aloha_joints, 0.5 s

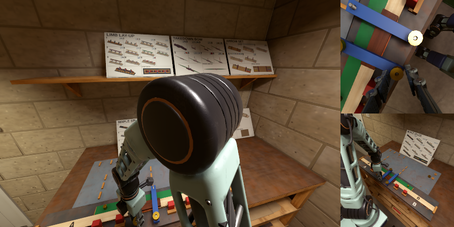R joints -36 12 -1 133 0 35 -96, 306 192 88, 0 -1 -100, -75 -66 0, 36. Torso joints 419. Base. Camera 10 114 691, 90 -21 -39, -23 -97 0
[-0.636, 0.217, -0.026, 2.323, 0.003, 0.606, -1.681, 0.26, 0.419, 0.000, 0.000, 0.000]

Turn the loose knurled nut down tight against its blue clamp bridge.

[-0.746, 0.219, -0.145, 2.323, 0.049, 0.609, -0.924, 0.12, 0.419, 0.000, 0.000, 0.000]
